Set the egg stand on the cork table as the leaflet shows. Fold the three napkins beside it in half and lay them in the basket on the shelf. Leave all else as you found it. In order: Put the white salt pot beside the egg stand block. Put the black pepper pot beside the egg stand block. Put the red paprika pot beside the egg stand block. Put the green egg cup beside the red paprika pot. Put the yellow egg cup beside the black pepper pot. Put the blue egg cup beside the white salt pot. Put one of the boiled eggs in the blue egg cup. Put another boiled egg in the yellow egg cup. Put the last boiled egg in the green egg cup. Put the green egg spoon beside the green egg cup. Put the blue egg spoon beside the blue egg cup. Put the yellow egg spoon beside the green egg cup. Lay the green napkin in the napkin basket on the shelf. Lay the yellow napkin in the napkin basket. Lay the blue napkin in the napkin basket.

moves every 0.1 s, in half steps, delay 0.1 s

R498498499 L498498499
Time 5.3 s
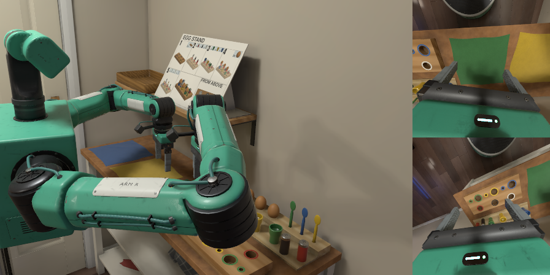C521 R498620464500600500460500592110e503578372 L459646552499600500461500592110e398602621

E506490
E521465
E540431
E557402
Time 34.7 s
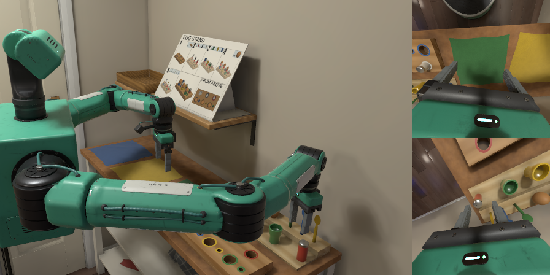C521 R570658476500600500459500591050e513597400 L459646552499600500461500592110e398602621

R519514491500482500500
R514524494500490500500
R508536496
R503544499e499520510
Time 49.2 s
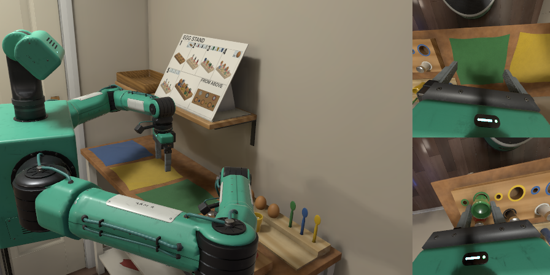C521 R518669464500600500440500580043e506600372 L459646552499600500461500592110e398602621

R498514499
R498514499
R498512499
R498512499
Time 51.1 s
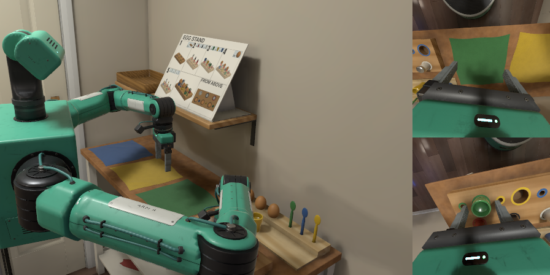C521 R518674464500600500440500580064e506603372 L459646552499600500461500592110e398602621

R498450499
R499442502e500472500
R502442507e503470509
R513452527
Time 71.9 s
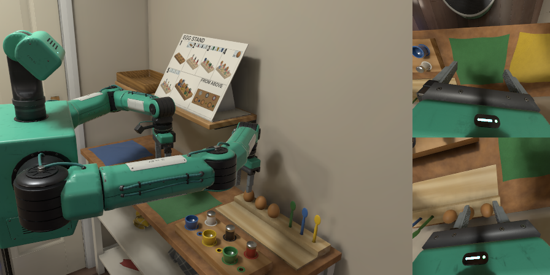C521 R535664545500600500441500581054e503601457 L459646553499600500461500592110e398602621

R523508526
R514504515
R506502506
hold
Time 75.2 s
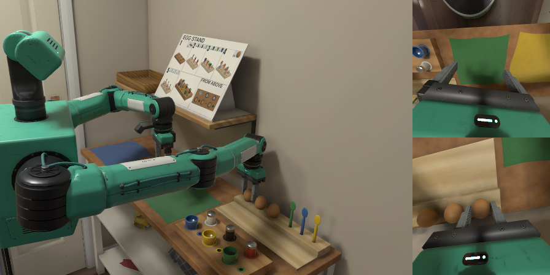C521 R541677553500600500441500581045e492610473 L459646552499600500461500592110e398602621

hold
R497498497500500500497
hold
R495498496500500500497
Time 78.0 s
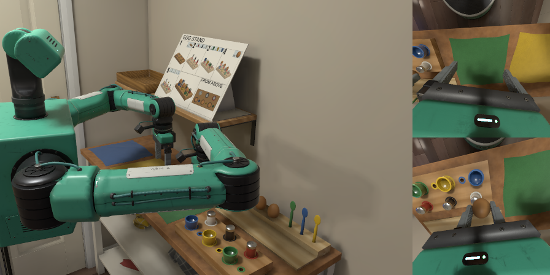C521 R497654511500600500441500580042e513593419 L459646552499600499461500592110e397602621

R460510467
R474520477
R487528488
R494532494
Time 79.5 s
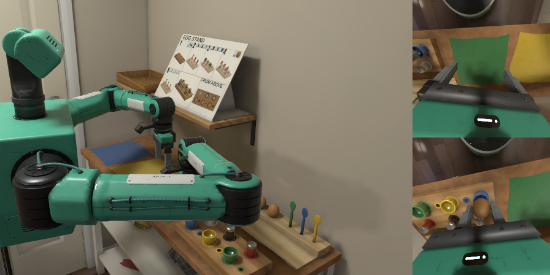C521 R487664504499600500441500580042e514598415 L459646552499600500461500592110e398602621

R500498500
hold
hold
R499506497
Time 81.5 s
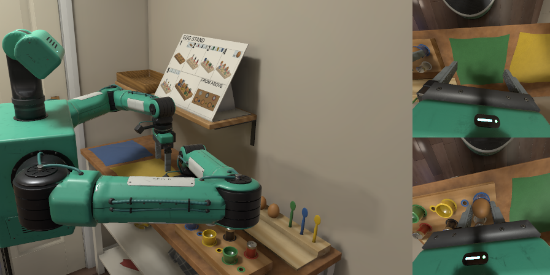C521 R488670504500600500441500580042e514600415 L459646552499600500461500592110e398602621

hold
hold
hold
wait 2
R499488497
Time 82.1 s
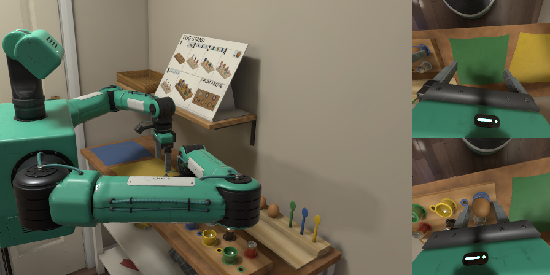C521 R488670504500600500441500580054e514600415 L459646552499600500461500592110e398602621

R499474497
R499462497
R499454497
R501450498
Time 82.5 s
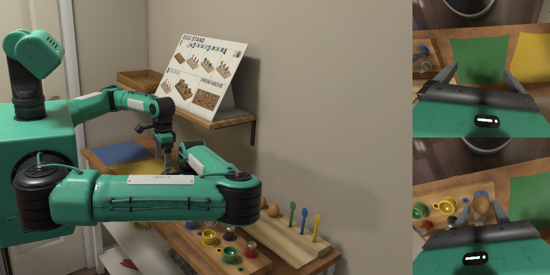C521 R488665504500600500440500580054e514598415 L459646552499600500461500592110e398602621

R506450502
R520462510
R538476520
R556492528499500502500
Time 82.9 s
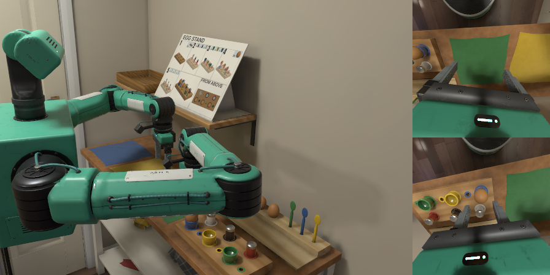C521 R490655505500600500441500580054e514593415 L459646552499600500461500592110e398602621

R568502536
R574506540
R577506541
R579504543
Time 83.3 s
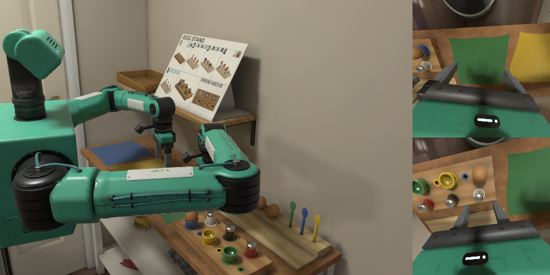C521 R505655513499600500441500580054e513594420 L459646552499600500461500592110e398602621

R581504544
R579506541
R579506541
R579506541
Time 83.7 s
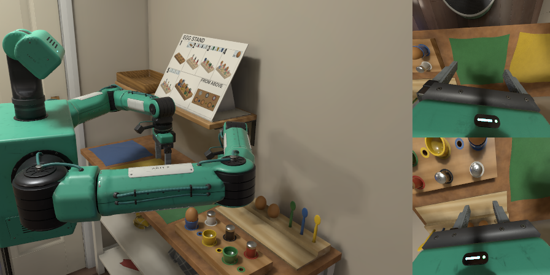C521 R523656523499600499441500580054e512596430 L459646552499600500461500592110e398602621

R577506541
R572506539
R565506535503502499500
R552510527
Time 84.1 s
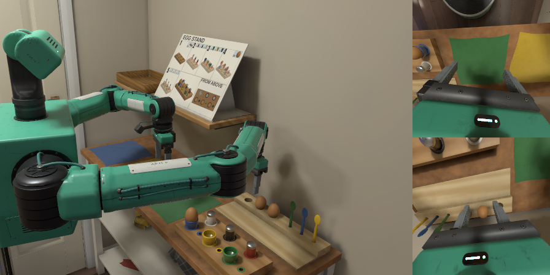C521 R540658533499600499441500580054e508598444 L459646553499600500461500592110e398602621

R540516521501500498500
R525526514
R516532509
R510528503
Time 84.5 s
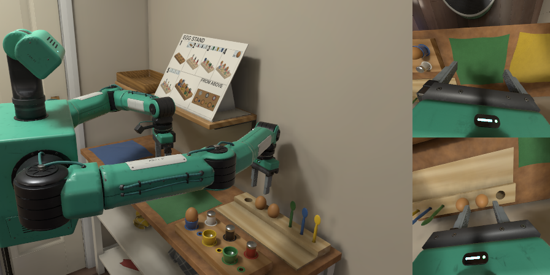C521 R549662538499600500441500581054e503601456 L459646553499600500461500592110e398602621

R504520501
R501510498
hold
R499498497
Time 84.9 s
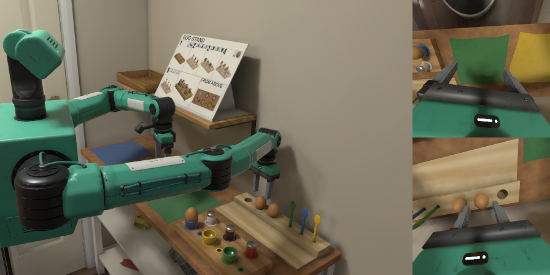C521 R551667539500600500441500581054e501604460 L459646552499600500461500592110e398602621

hold
hold
hold
hold
hold
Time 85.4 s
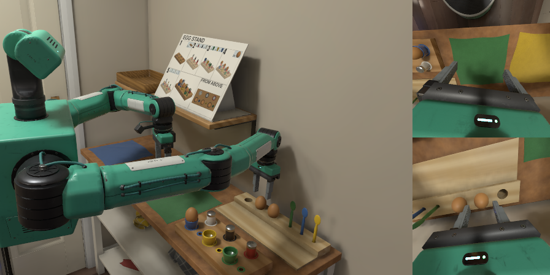C521 R551667539500600500441500581054e501604460 L459646553499600500461500592110e398602621

R497496495
hold
hold
R497498495
hold
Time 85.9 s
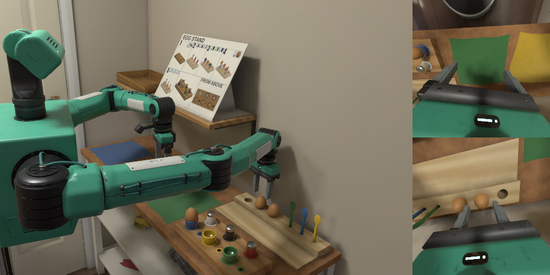C521 R551667539500600500441500581054e502604460 L459646552499600500461500592110e398602621

hold
R497506497
R497516497
R497522497
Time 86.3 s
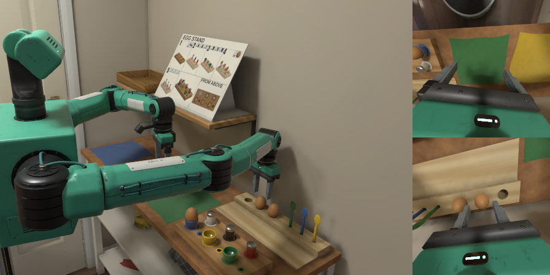C521 R551667539500600500441500581054e502604459 L459646552499600500461500592110e398602621

R499524497
R497526497
R497524497
R497520497
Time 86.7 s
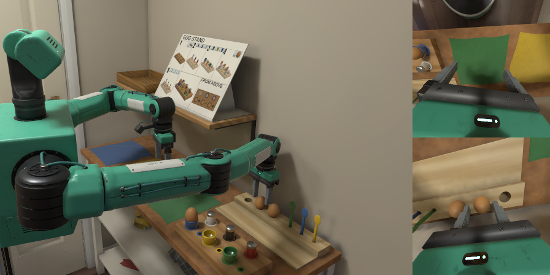C521 R551673539500600500441500581054e501607460 L459646553499600500461500592110e398602621

R497516497
R497508497
hold
hold
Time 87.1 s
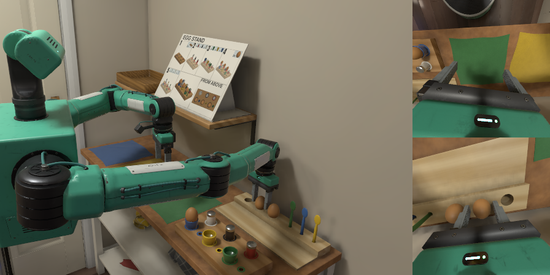C521 R551677539500600500441500581054e500609461 L459646553499600500461500592110e398602621

R496498499500500500496
hold
R496498499
R497496497500500500497
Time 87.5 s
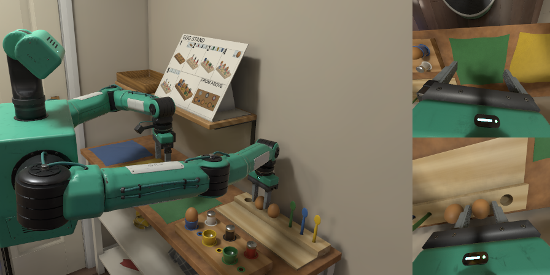C521 R551677539500600500441500581050e500609461 L459646553499600499461500592110e398602621

hold
R497498497500500500497
hold
R497498497502500501497
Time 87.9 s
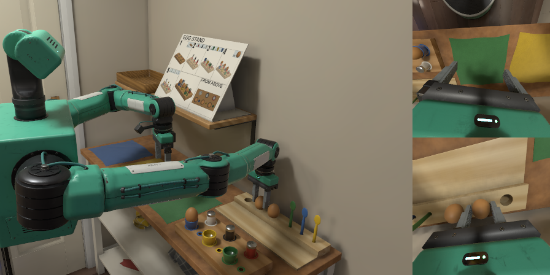C521 R550677539500600499441500581044e500609461 L459646552499600500461500592110e398602621

hold
R497498497500500500497
hold
R497498497500500500497
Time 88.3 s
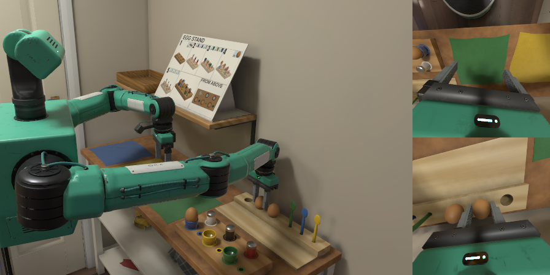C521 R550677539500600499441500581042e500609461 L459646552499600500461500592110e398602621

hold
hold
R497486497
R497472497502500501497
R499460496
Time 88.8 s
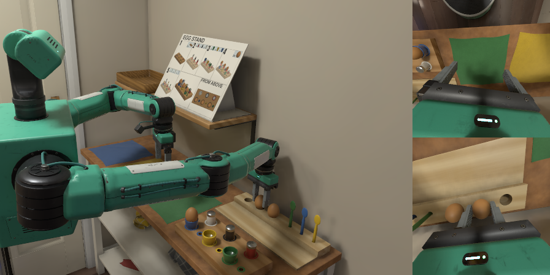C521 R550675540499600500441500581042e500609461 L459646553499600499461500592110e398602621

R496456492500500500500
R488456484
R477460472
R468464456
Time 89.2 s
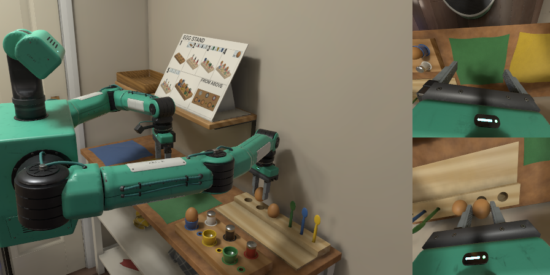C521 R549667538500600500441500581042e503604457 L459646553499600499461500592110e398602621

R457464445
R451464436500500500500e529474415 Le503500499
R447464435e523474419
R444470432e517482417
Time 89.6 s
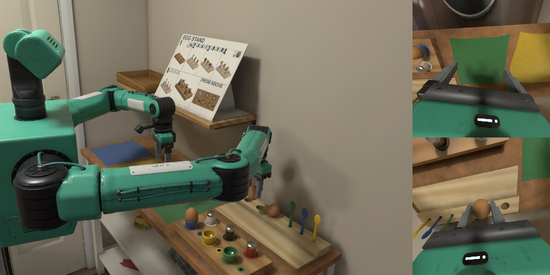C521 R539659526500600500441500581042e510599439 L459646552499600499461500592110e398602621

R442476430e514488423
R440484429e509492423
R437490426e505490422
R433494425500500500500e502494425
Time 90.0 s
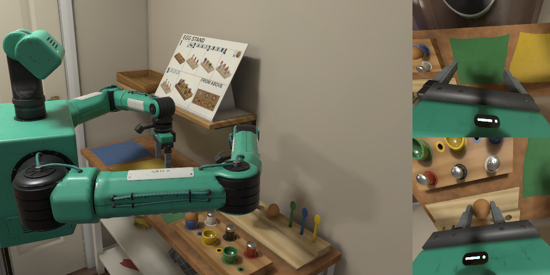C521 R527655511500600500441500581042e513595420 L459646552499600499461500592110e397602621

R433496427
R435498427
R438498430
R446498439
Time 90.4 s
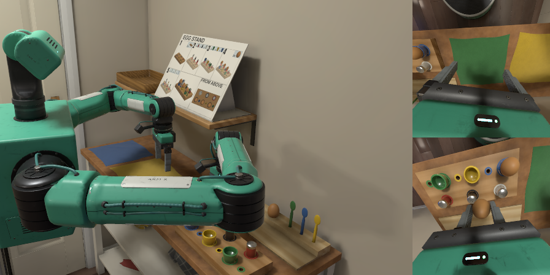C521 R512655495500600501441500581042e513593403 L459646552499600499461500592110e398602621

R455502448
R468510463
R476520476500498500500
R486528485
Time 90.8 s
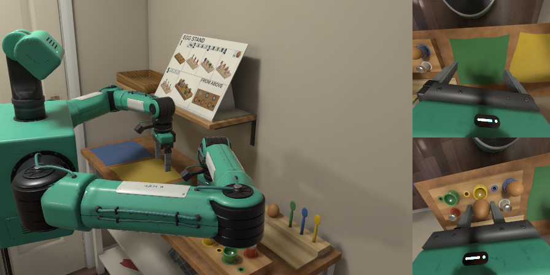C521 R504656485500600501441500581042e512594392 L459646552499600500461500592110e398602621

R494532494
R496528499
R498522499e501506503
R499512497
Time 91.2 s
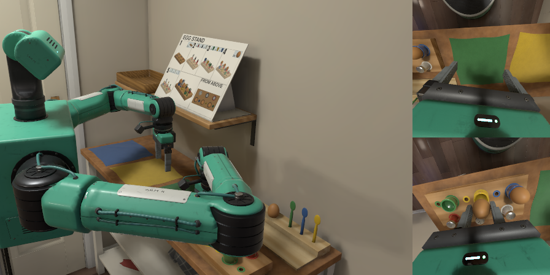C521 R503663484500600501440499580042e512598391 L459646552499600500461500592110e398602621

hold
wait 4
R498498499
R499498502
hold
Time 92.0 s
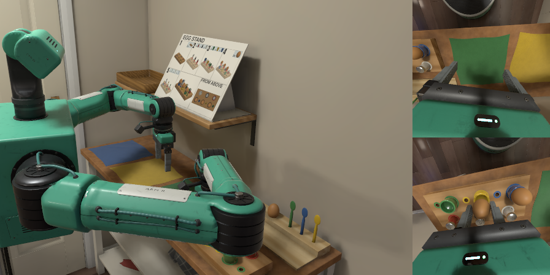C521 R503664484500600501440500580042e512598391 L459646552499600500461500592110e398602621

hold
hold
R496504499
R496510499
R496512499
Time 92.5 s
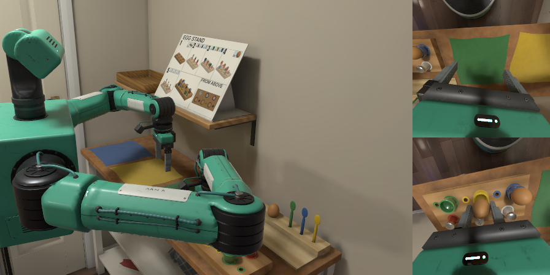C521 R503665484500600501440500580042e512598391 L459646552499600500461500592110e398602621

R498510499
R498508499
R499508497
R499508497
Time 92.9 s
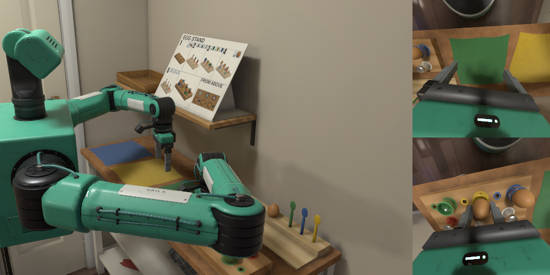C521 R502667484500600501440499580042e512599392 L459646552499600500461500592110e398602621

R499508497
R498506499
R498506499
hold
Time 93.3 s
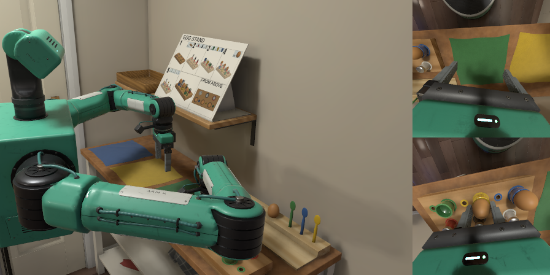C521 R502669484500600501440500580042e512600392 L459646552499600500461500592110e398602621

hold
hold
R500500500500500500512
hold
hold
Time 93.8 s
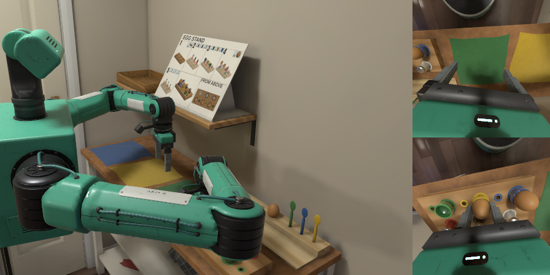C521 R502670484500600501440500580045e512601392 L459646552499600500461500592110e398602621

hold
hold
hold
hold
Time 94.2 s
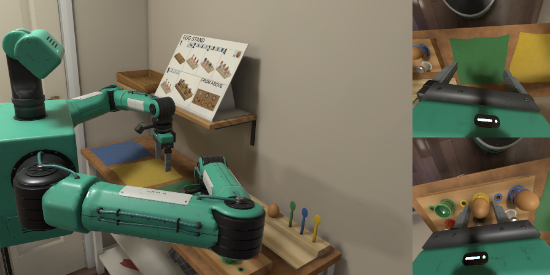C521 R502670484500600501440500580054e512601392 L459646552499600500461500592110e398602621

hold
R499488497
R499474497
R498462499
R496454499
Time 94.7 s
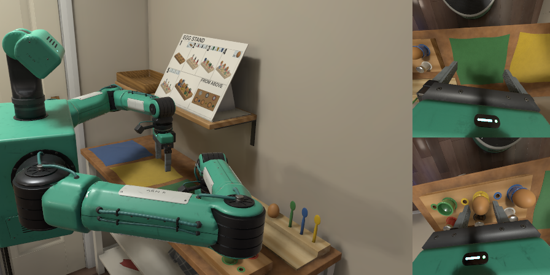C521 R502666484500600501440500580054e512600391 L459646552499600500461500592110e398602621

R498450499
R503450503
R517462514
R534476525
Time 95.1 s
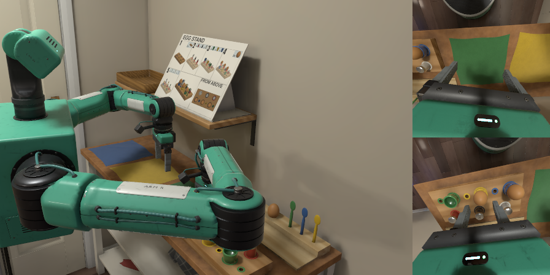C521 R503656485500600501440500580054e512595391 L459646552499600500461500592110e398602621

R551490537
R563500545e507496546
R569506549
R572504552
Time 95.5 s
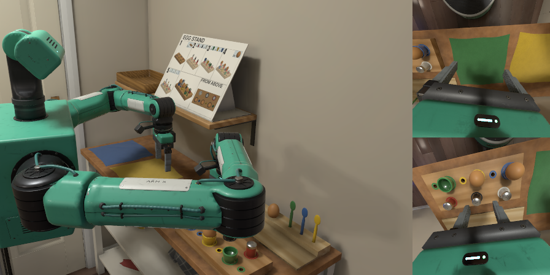C521 R516655494500600500440500580054e513593399 L459646552499600500461500592110e398602621

R571504554
R572504552
R574504552
R574504552
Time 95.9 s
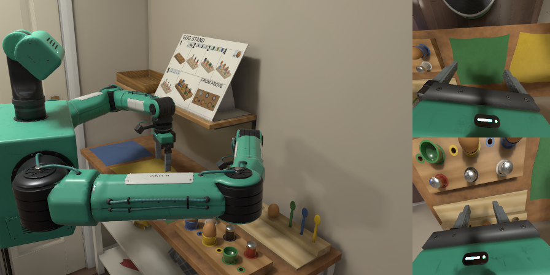C521 R532656506500600500440500580054e514595412 L459646552499600500461500592110e398602621

R574506552500502500500
R570506551
R565506547501500498500
R558506541
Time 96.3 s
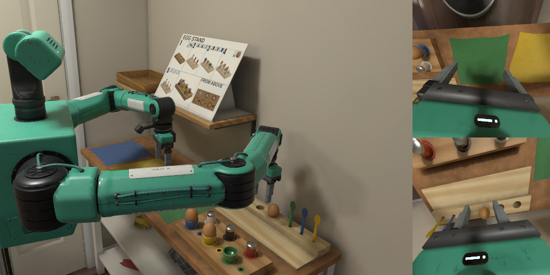C521 R548657518499600499441500581054e512597429 L459646552499600500461500592110e398602621

R548510534
R536516526
R524526516
R516532509
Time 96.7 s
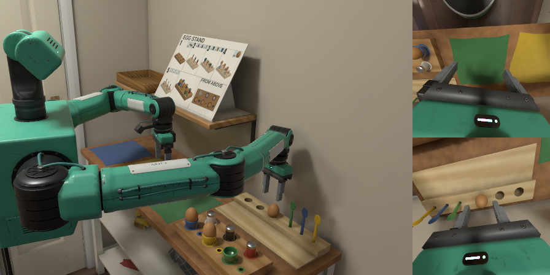C521 R558660525500600500441500581054e508599445 L459646553499600500461500592110e398602621

R510530503
R504520499
R501510498
hold
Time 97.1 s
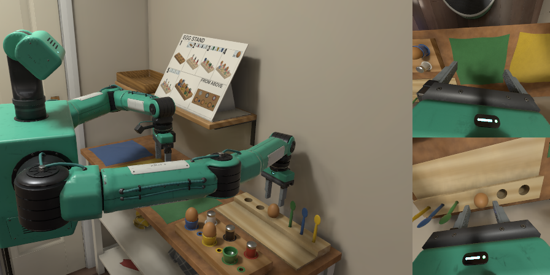C521 R560666526500600500441500581054e506603450 L459646552499600500461500592110e398602621

hold
hold
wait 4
R497498495
hold
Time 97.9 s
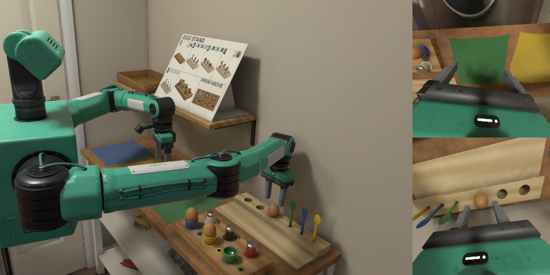C521 R560666526500600500441501581054e506603450 L459646553499600499461500592110e398602621

hold
hold
R499508497
R499518497
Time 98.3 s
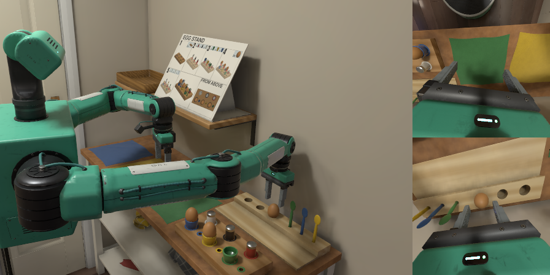C521 R560667526500600500441501581054e506603450 L459646552499600500461500592110e398602621

R497524497
R499524496
R499526496
R497526497
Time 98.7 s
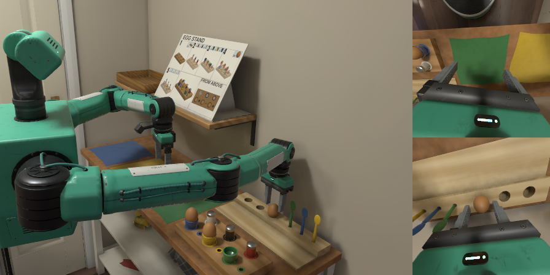C521 R561672526500600500441501581054e506606450 L459646553499600500461500592110e398602621

R497524497
R499518496
hold
hold
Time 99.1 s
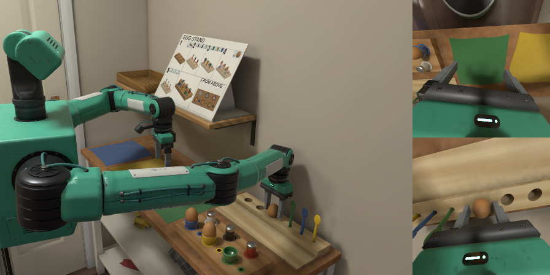C521 R561678526500600500441500581054e505609451 L459646553499600500461500592110e398602621

R497498497
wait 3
R497498497500500500496
R496498499
R496498499500500500497
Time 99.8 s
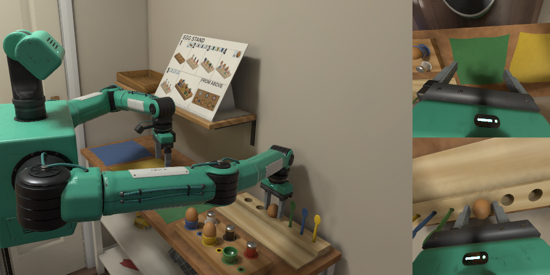C521 R561678526500600500441501581052e505609451 L459646552499600500461500592110e398602621

R499498497500500500497
R499498497502500501497
R497498497502500501497
R497498497500500500497
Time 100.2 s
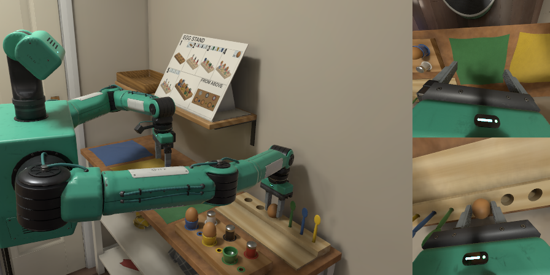C521 R561678527500600500441500581046e505609452 L459646553499600499461500592110e398602621

R497496497500500500497
R497496497500500500497
hold
R499498497500500500497
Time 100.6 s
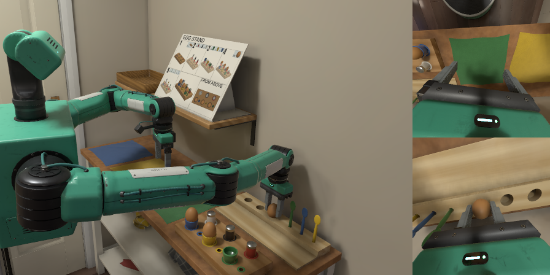C521 R560678526500600500441500581042e505609452 L459646553499600499461500592110e398602621

hold
R497498497500500500497
hold
hold
R497486497
